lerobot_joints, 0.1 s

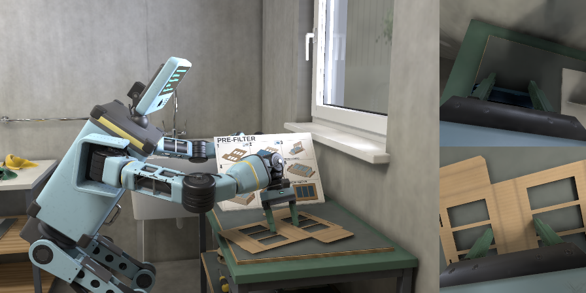R joints 114 30 -73 77 56 -103 -79, 663 -273 793, 18 -32 -93, -88 -48 -1, 87. L joints 105 33 -55 70 -135 79 37, 756 311 807, 53 9 -84, 16 -99 0, 69. Torso joints 265. Base. Camera 410 -1579 1294, 3 98 -17, 100 -3 -1
{"right_j1.pos": 113.7, "right_j2.pos": 30.4, "right_j3.pos": -72.5, "right_j4.pos": 76.6, "right_j5.pos": 55.6, "right_j6.pos": -102.9, "right_j7.pos": -79.1, "right_grip.pos": 79, "left_j1.pos": 105.3, "left_j2.pos": 32.9, "left_j3.pos": -55.0, "left_j4.pos": 69.8, "left_j5.pos": -134.5, "left_j6.pos": 78.5, "left_j7.pos": 36.7, "left_grip.pos": 63, "t1.pos": 265.0, "forward.pos": 0.0, "left.pos": 0.0, "turn_left.pos": 0.0}

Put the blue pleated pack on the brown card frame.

{"right_j1.pos": 112.6, "right_j2.pos": 37.3, "right_j3.pos": -72.3, "right_j4.pos": 84.4, "right_j5.pos": 56.2, "right_j6.pos": -100.2, "right_j7.pos": -85.7, "right_grip.pos": 76, "left_j1.pos": 104.1, "left_j2.pos": 35.0, "left_j3.pos": -54.5, "left_j4.pos": 75.1, "left_j5.pos": -131.9, "left_j6.pos": 81.9, "left_j7.pos": 36.8, "left_grip.pos": 63, "t1.pos": 265.2, "forward.pos": -0.3, "left.pos": 0.2, "turn_left.pos": 0.0}
